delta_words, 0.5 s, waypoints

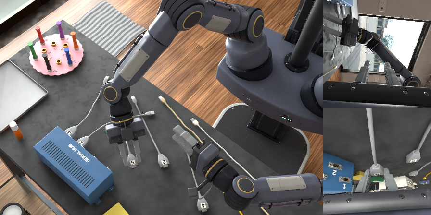R -69 1169 539, 21 71 -67, 96 0 29, 30. L 63 983 530, -68 0 74, 0 -100 0, 33. Camera 2070, 2 85 53, 100 -2 0

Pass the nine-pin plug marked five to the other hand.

R right 28 up 153 away 41 ccw 19 close 29 L left 12 down 1 away 13 ccw 1
